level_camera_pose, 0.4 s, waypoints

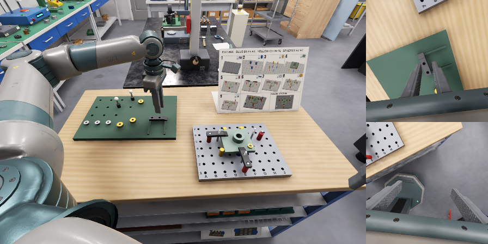R 428 345 126, 0 100 0, 86 0 -51, 128. L -101 462 548, 1 100 0, -21 0 -98, 28. Base. Head 31 45. Camera 569, 0 71 71, 100 0 0
R607586282500600500586500449128 L475616387501600500479500402028 B500500500 E500500

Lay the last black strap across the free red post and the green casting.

L470628391500600500501500400028 E499500
